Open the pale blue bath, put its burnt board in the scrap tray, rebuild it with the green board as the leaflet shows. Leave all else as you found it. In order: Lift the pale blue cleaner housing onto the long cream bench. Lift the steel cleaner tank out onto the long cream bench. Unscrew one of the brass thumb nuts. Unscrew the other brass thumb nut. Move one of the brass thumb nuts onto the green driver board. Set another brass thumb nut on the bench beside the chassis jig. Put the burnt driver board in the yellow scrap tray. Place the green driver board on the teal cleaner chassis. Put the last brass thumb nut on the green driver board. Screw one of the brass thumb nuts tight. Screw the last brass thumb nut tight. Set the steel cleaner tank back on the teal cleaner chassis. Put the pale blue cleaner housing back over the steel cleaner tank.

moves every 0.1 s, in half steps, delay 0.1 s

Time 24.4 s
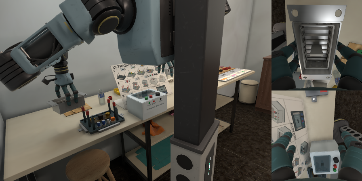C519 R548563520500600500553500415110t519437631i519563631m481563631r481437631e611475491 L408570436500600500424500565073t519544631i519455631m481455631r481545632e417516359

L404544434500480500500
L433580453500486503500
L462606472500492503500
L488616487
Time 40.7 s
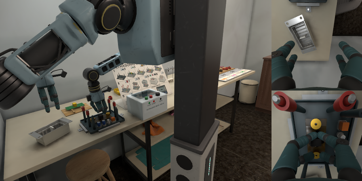C519 R443601464509599506559500419000t519495630i519509630m481513606r481487606e503518491 L405564414500600500559500419098t518557631i519443631m481443631r481557632e425521341

R527524488e510508504
R554508443t500501500e512508510
R560498429i500499499
R525476457i500505501
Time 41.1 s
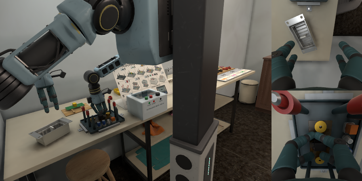C519 R446603461508599506559500419000t518490631i519502628m481513606r481487606e504519492 L404564414500600500559500419098t518557631i519443631m481443631r481557632e425521341

R477458502t501507498i500503500
R455480554t501505498i500500499
R461518578t500502499i500498500
R496534542
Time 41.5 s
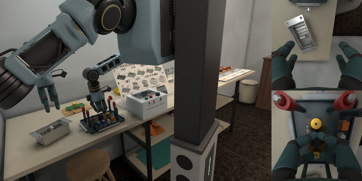C519 R444600462509599506559500419000t519494630i519508629m481513606r481487606e503518492 L405563414500600500559500419098t518557631i519443631m481443631r481557632e425521341

R527524488
R552508442t500501499
R558498428t500502499
R525476457i500506502
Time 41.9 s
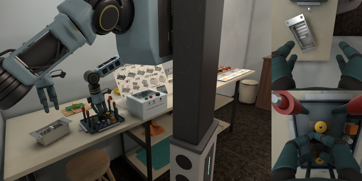C519 R446603461508599506559500419000t519489632i519501627m481513606r481487606e504520492 L404564414500600500559500419098t518557631i519443631m481443631r481557632e425521341

R477458502t500507498i500504501
R453480555i500501500e479478492
R463518577t500503499i500499500
R495532544t500501499i500497499
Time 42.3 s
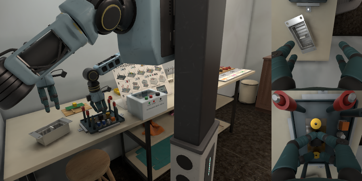C519 R443601464509599506558500419000t518494631i519507630m481513606r481487606e503518491 L405564414500600500559500419098t518557631i519443631m481443631r481557632e425521341

R527524488
R552508442
R560498429
R528480460i500507504
